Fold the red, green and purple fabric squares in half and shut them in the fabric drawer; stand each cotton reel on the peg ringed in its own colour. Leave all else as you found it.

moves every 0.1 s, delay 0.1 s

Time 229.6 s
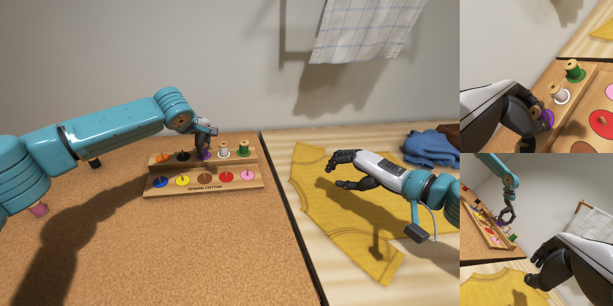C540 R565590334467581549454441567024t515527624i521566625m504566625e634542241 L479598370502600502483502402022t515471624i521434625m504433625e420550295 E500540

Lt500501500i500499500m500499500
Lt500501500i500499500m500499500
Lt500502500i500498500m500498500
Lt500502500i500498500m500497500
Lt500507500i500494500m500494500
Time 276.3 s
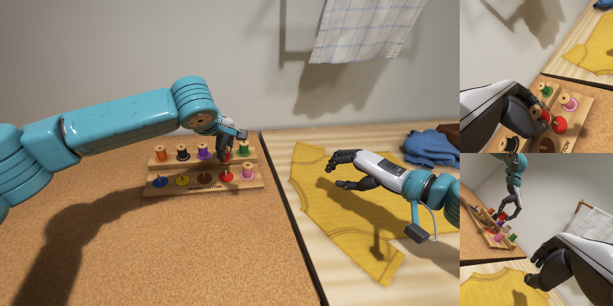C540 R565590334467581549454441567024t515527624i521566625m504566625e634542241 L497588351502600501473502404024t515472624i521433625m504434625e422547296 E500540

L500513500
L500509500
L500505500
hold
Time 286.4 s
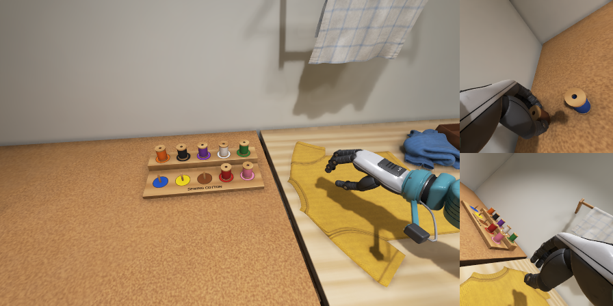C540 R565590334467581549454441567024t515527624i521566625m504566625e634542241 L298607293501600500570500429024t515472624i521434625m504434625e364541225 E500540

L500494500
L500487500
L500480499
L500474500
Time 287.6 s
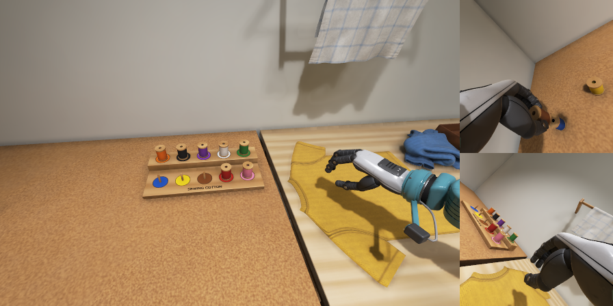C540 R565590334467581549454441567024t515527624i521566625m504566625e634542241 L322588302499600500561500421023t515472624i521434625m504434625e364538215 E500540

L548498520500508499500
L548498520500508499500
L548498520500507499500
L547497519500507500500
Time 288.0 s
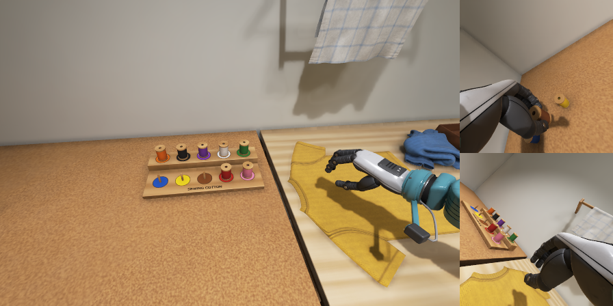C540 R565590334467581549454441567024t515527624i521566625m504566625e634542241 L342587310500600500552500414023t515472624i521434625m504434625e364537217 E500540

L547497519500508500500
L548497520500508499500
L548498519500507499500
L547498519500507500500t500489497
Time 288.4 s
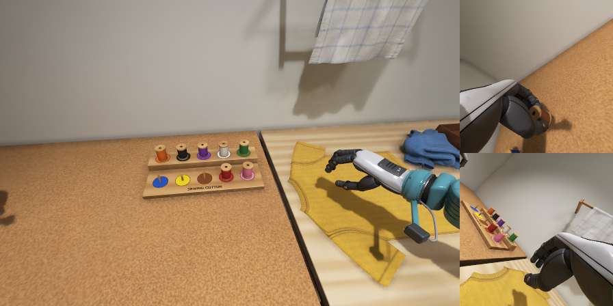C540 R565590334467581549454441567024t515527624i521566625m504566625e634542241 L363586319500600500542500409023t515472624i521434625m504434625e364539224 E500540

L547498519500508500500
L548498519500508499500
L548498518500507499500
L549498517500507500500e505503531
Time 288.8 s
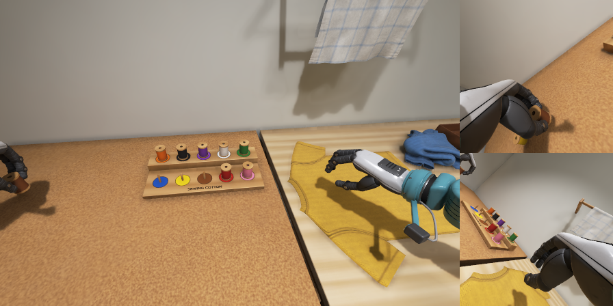C540 R565590334467581549454441567024t515527624i521566625m504566625e634542241 L383585327500600500532500405023t515472624i521434625m504434625e365541235 E500540

L549498515500508500500
L550499512500508500500
L550500511500507500500
L551500511500507500500
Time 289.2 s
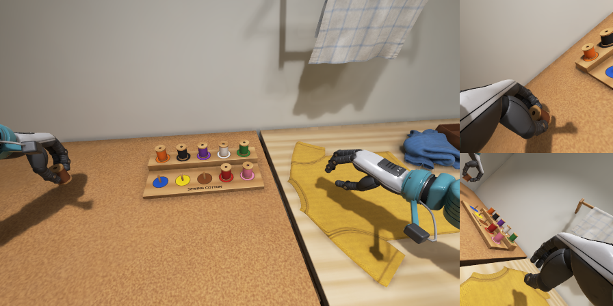C540 R565590334467581549454441567024t515527624i521566625m504566625e634542241 L405585332500600500521500402023t515472624i521434625m504434625e368543248 E500540

L550499511500507500500
L550499511500507500500e517501534
L550499512500508500500e519500534
L550500511500508500500e523501535
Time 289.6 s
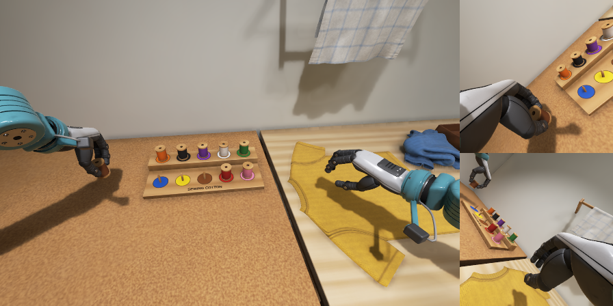C540 R565590334467581549454441567024t515527624i521566625m504566625e634542241 L426584338499600500510500401023t515472624i521434625m504434625e376544263 E500540

L550500511500507500500e525502534
L550499511500507500500
L550499511500507500500
L550499511501507500500
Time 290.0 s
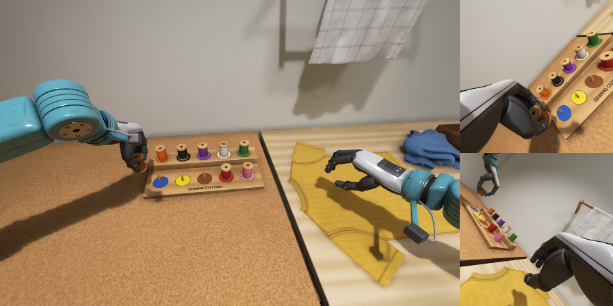C540 R565590334467581549454441567024t515527624i521566625m504566625e634542241 L448584342499600499500499400023t515472624i521434625m504434625e387545277 E500540

L550499511501507500500
L551499511500508500500e535498526
L551499511500508500500e537496524
L548500511500507500500
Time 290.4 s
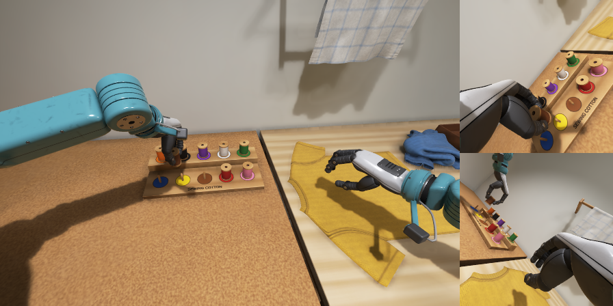C540 R565590334467581549454441567024t515527624i521566625m504566625e634542241 L470584347498600499488499401023t515472624i521434625m504434625e403545289 E500540

L537506508501505500500
L524512505501503500500
L511516503
L504516501500501499500
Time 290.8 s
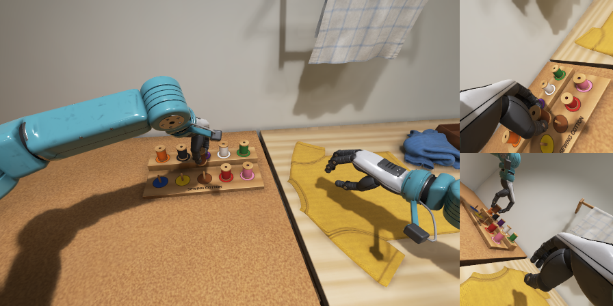C540 R565590334467581549454441567024t515527624i521566625m504566625e634542241 L481588350498600500483500401023t515472624i521434625m504434625e412547293 E500540

L500514500
L499510500
hold
L500501500
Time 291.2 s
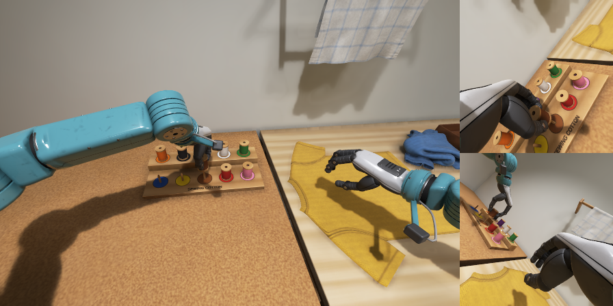C540 R565590334467581549454441567024t515527624i521566625m504566625e634542241 L481593350499600500483500402023t515472624i521434625m504434625e412550293 E500540

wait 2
L500502500
L500504500
L500507500
L500509500
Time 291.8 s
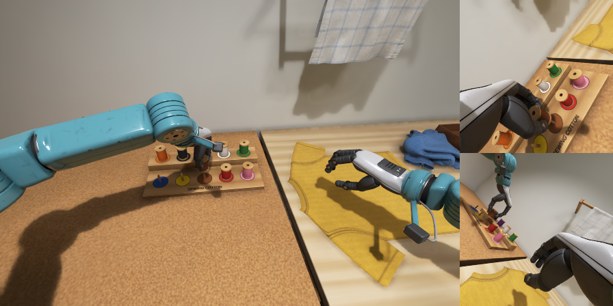C540 R565590334467581549454441567024t515527624i521566625m504566625e634542241 L481594350499600500483500402023t515472624i521434625m504434625e412550292 E500540

L500510500
L501510500t502489497m501504498
L501510500
L500510500
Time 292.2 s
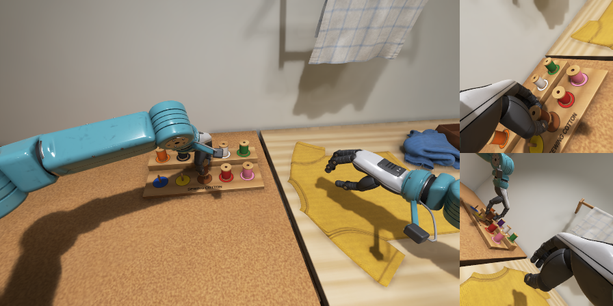C540 R565590334467581549454441567024t515527624i521566625m504566625e634542241 L481598350499600500483500402023t515472624i521434625m504434625e412553292 E500540

L499511500e500501500
L499510500
L500507500
L500506500
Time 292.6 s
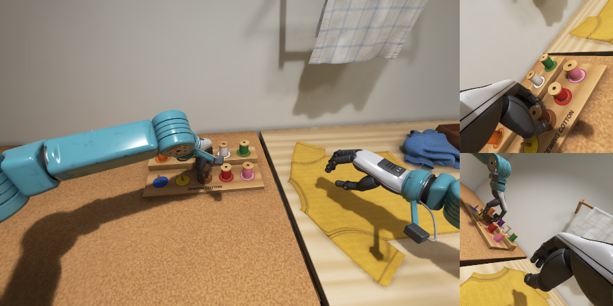C540 R565590334467581549454441567024t515527624i521566625m504566625e634542241 L481602350499600500483500402023t516472624i521434625m504434624e412554292 E500540

L500504500
hold
hold
Lt500495499i500504500m500502500
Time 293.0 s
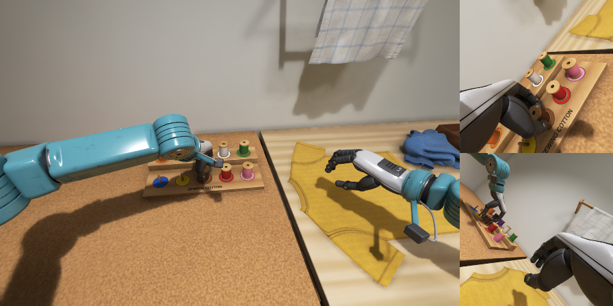C540 R565590334467581549454441567024t515527624i521566625m504566625e634542241 L481603350499600500483500402023t515472624i521434625m504434624e412554292 E500540

Lt500501500i500501500m500501500
Li500499500m500499500
Lt500501500i500498500m500498500
Lt500502500i500497500m500497500
Lt500503500i500497500m500497500
Lt500508500i500493500m500493500
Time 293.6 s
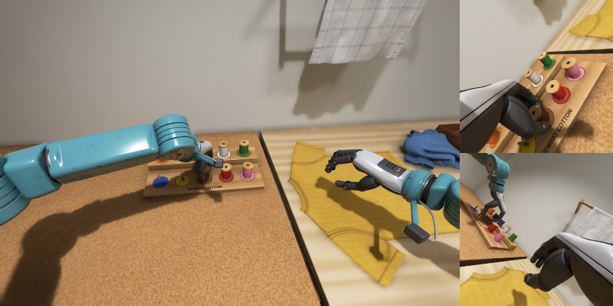C540 R565590334467581549454441567024t515527624i521566625m504566625e634542241 L481603350499600500483500402029t515475624i522431625m504431625e412554292 E500540

Lt500508500m500493500
Li500495500
hold
hold
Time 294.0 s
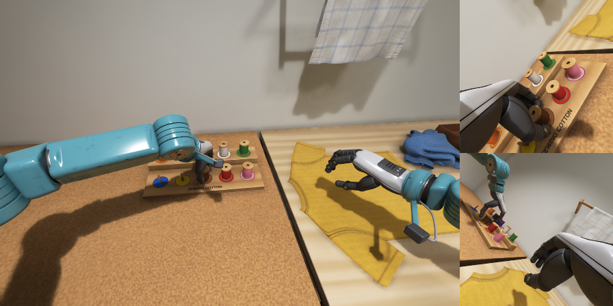C540 R565590334467581549454441567024t515527624i521566625m504566625e634542241 L481603350499600500483500402044t515482624i522424625m504424625e412554292 E500540

hold
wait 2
L500495500
L500489500
L500483500
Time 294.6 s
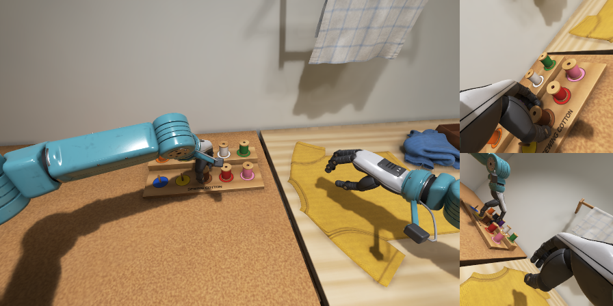C540 R565590334467581549454441567024t515527624i521566625m504566625e634542241 L481601350499600500483500402044t515483624i522424625m504424625e412553292 E500540

L500480500
L500478500500500499500
L497477499
L489479498500499499500
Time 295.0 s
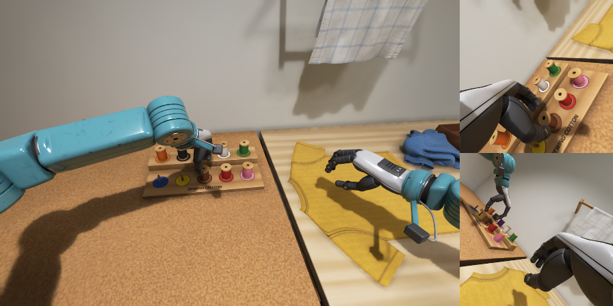C540 R565590334467581549454441567024t515527624i521566625m504566625e634542241 L481592350500600500483500402044t515483624i522424625m504424625e411549292 E500540

L478481497500497500500
L464489494500495500500
L454496492500494500500e465495481
L449500491499494500500
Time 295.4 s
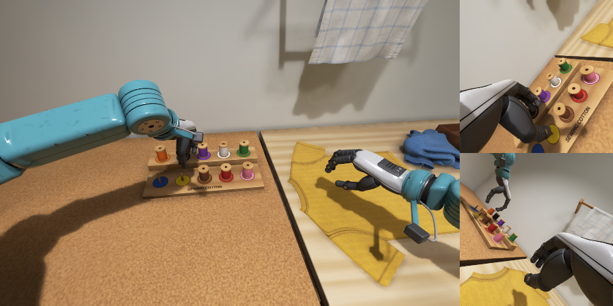C540 R565590334467581549454441567024t515527624i521566625m504566625e634542241 L467587347500600501489501401044t515483624i522424625m504424625e400547287 E500540

L449500491499494500500
L450500491500494500500
L450501492500494500500
L449500492499494500500
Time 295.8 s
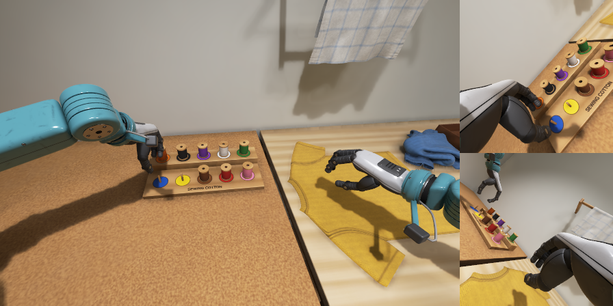C540 R565590334467581549454441567024t515527624i521566625m504566625e634542241 L445587343501600501498501400044t515483624i522424625m504424625e385547275 E500540

L449500491499493500500e473494469
L449500491500493501500
L450500491500494501500
L450500491500494500500
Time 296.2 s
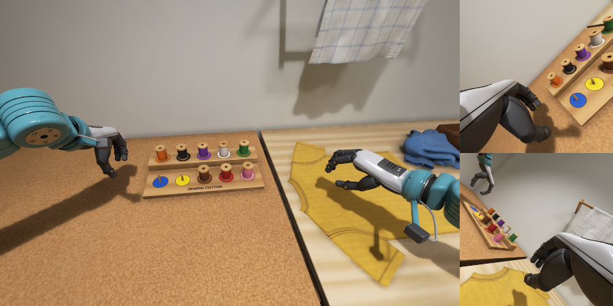C540 R565590334467581549454441567024t515527624i521566625m504566625e634542241 L423587339500600500508500400044t515483624i522424625m504424625e375545261 E500540

L449501491500494500500
L449502491500493500500
L449502491499493500500
L450503490499494500500
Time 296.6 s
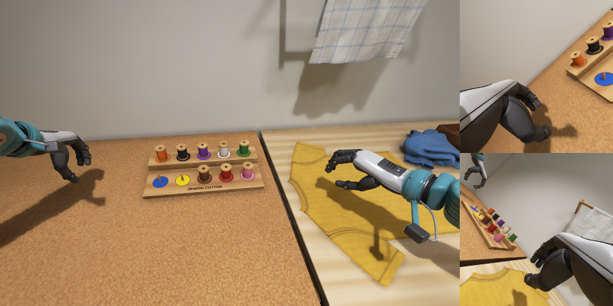C540 R565590334467581549454441567024t515527624i521566625m504566625e634542241 L401587335500600500517500401044t515483624i522424625m504424625e368544248 E500540

L450503490500494500500
L450502490500494501500
L449502490500494501500
L449503490500493500500
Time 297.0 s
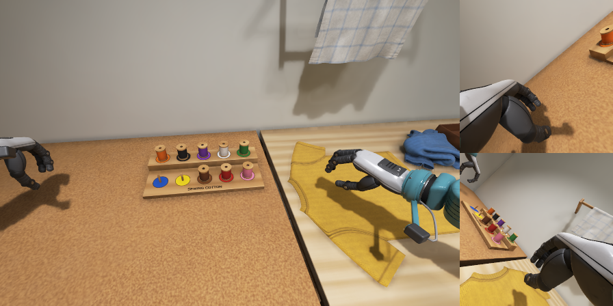C540 R565590334467581549454441567024t515527624i521566625m504566625e634542241 L380588331500600500526500403044t515483624i522424625m504424625e365542237 E500540

L450503490500493500500
L450503490500494500500
L450503490500494500500
L450504490500493501500
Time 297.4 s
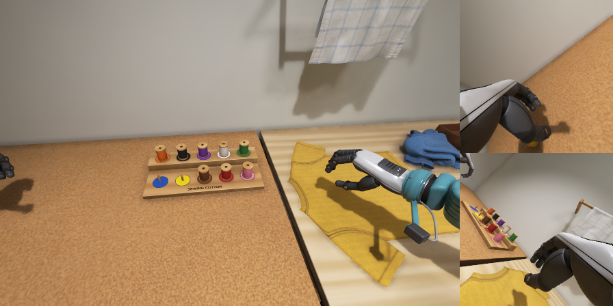C540 R565590334467581549454441567024t515527624i521566625m504566625e634542241 L358590327501600500535499406044t515483624i522424625m504424625e364541231 E500540

L453505490500494501500
L465511493500496500500
L479518496500497500500
L491521499
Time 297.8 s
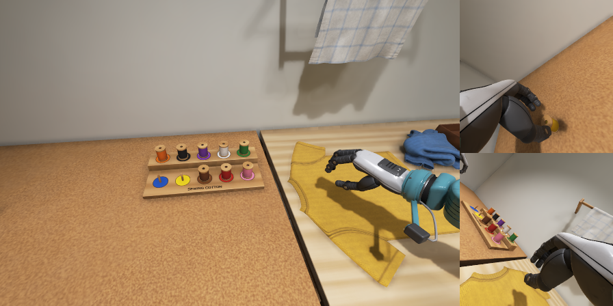C540 R565590334467581549454441567024t515527624i521566625m504566625e634542241 L343595324501600500541499409044t515483624i522424625m504424625e364541230 E500540

L498521499
L500520500
L500519500
L500516500
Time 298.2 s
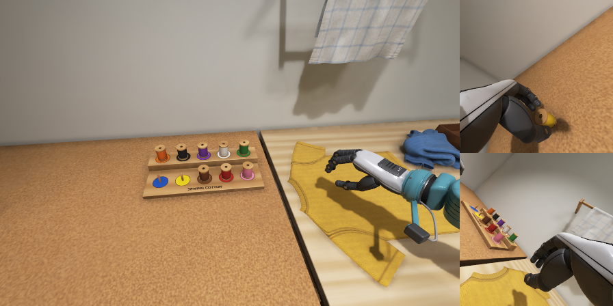C540 R565590334467581549454441567024t515527624i521566625m504566625e634542241 L342603323500600500542500409044t515483624i522424625m504424625e364542231 E500540

L500512500
L501506500
hold
hold
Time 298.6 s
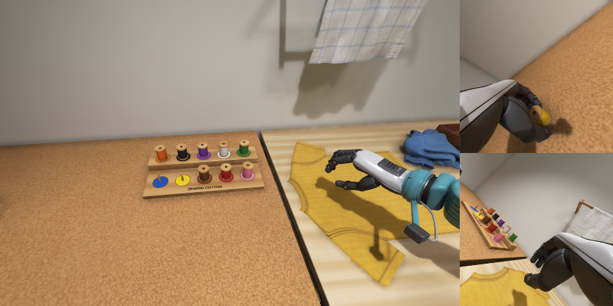C540 R565590334467581549454441567024t515527624i521566625m504566625e634542241 L342606323500600500542500409044t515483624i522424625m504424625e364543232 E500540

hold
Lt500494500i499506500m500505500
Lt500489500i499511500m500510500
Lt500488500i500512500m500511500
Lt500496501i500502500m500504501
Lt500498499i500502499m500499500
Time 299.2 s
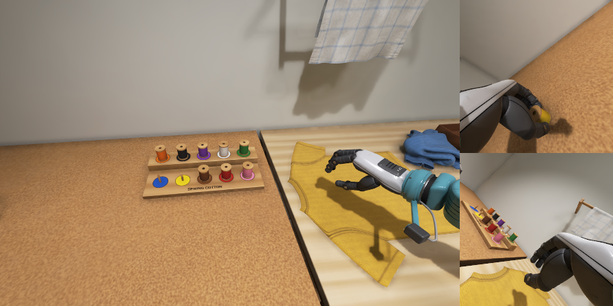C540 R565590334467581549454441567024t515527624i521566625m504566625e634542241 L342606323500600500542500409025t515474624i521433626m504433625e364543231 E500540

Lt501493498i500505498m500500499
Lt501491497i500507498
Lt501492498m500502499
Lt501491498i499508498m500503499
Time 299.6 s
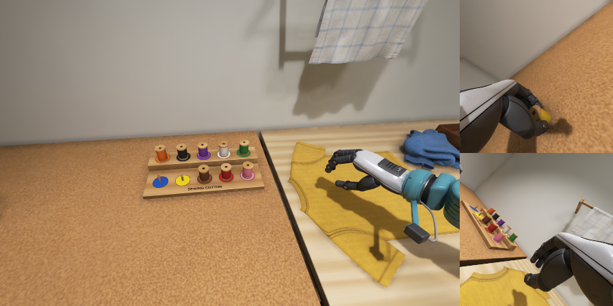C540 R565590334467581549454441567024t515527624i521566625m504566625e634542241 L342606323500600500542500409024t515472623i521433625m504433624e365543231 E500540

hold
hold
Lt501490498i500508498m500502500
hold
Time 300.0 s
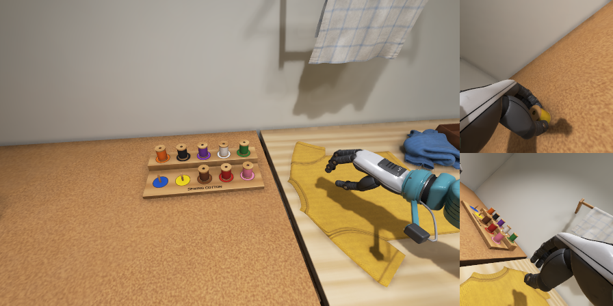C540 R565590334467581549454441567024t515527624i521566625m504566625e634542241 L342606323500600500542500409024t515472624i521434625m504434624e364543231 E500540

hold
hold
L500494500
L500487500
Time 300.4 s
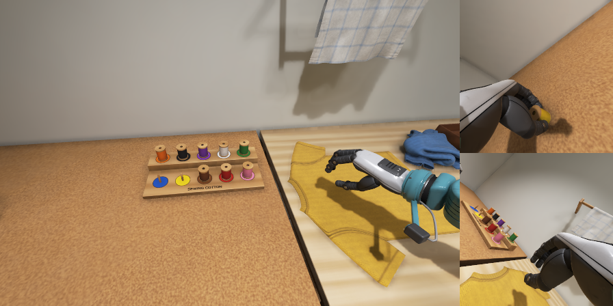C540 R565590334467581549454441567024t515527624i521566625m504566625e634542241 L342606323500600500542499409023t515472624i522434625m504434625e364543231 E500540

L499479500
L500474500
L502472500
L506473501500501500500
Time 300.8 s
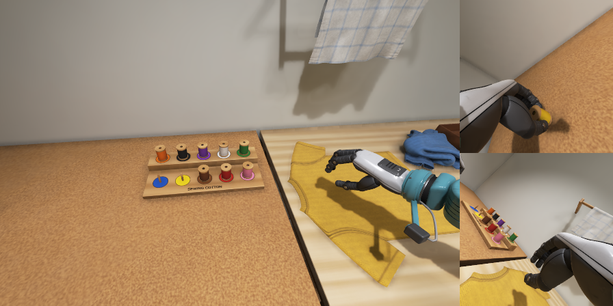C540 R565590334467581549454441567024t515527624i521566625m504566625e634542241 L342597323500600500542500409023t515472624i522434625m504434625e364541230 E500540

L520479505500503500500
L536486508500504500500
L547491510500505500500
L550494510500506500500
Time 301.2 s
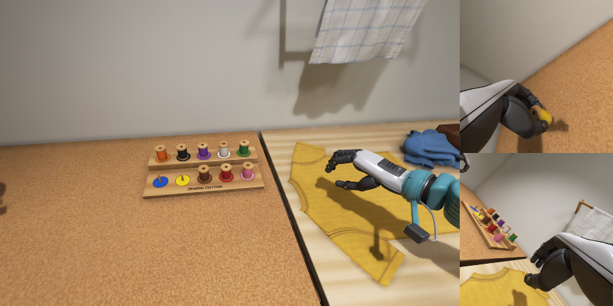C540 R565590334467581549454441567024t515527624i521566625m504566625e634542241 L353589326500600500538500407023t515472624i522434625m504434625e364541231 E500540

L550496510500506500500t502489497i499510498m500504499
L550497510500506500500
L550497510500506499500
L551497510500506499500
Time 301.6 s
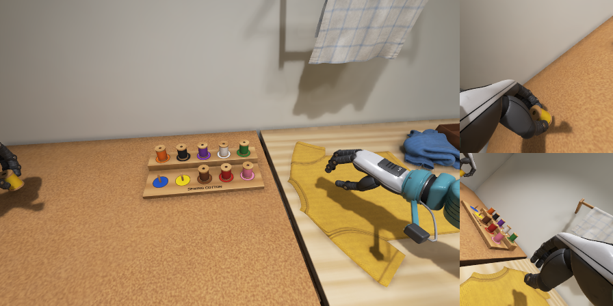C540 R565590334467581549454441567024t515527624i521566625m504566625e634542241 L375587330500600500529500404023t515472624i521434625m504435625e365543236 E500540

L551496510500506500500
L550496510500506500500e507503526
L550497510500506499500
L550497510500506499500
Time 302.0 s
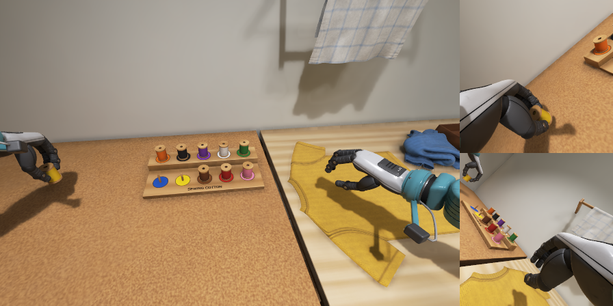C540 R565590334467581549454441567024t515527624i521566625m504566625e634542241 L396585334500600500521500402023t515472624i521434625m504435625e368544247 E500540

L551498510500506500500
L551498510500506500500
L551499510501506500500
L550499510501506500500
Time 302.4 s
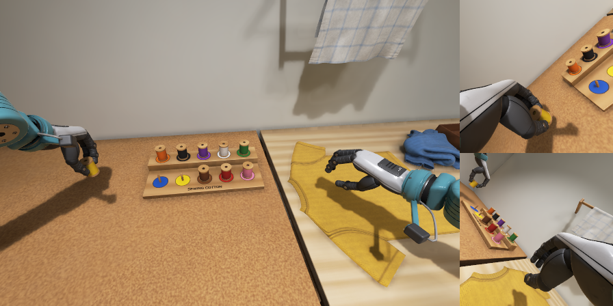C540 R565590334467581549454441567024t515527624i521566625m504566625e634542241 L418584339500600500512500401023t515472624i521434625m504435625e375548261 E500540

L550499510501506500500e522502532
L550499510500506500500
L550499510501506500500
L551499510501506500500
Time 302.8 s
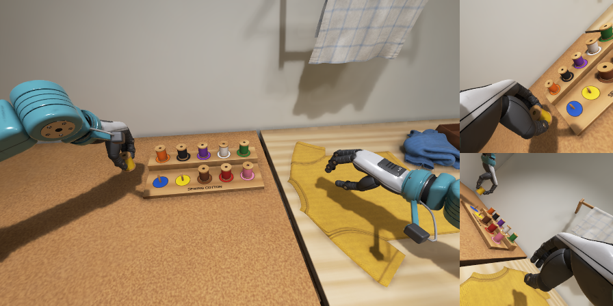C540 R565590334467581549454441567024t515527624i521566625m504566625e634542241 L440584343500600501503501400023t515472624i521434625m504435625e385549275 E500540

L551499510501506500500
L548500509501506500500
L537506507501505500500e525501518
L525511505
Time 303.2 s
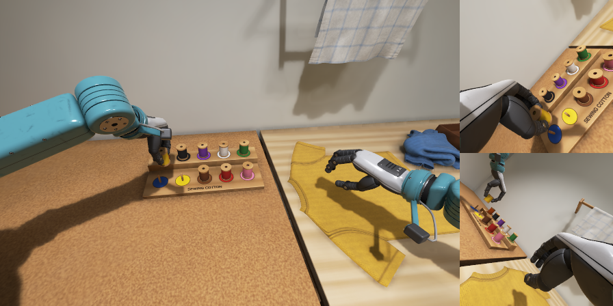C540 R565590334467581549454441567024t515527624i521566625m504566625e633542241 L461584347500600502494502400023t515472624i521434625m504435625e398550285 E500540

L512515502
L504517500500501499500
L500514500
L499509500
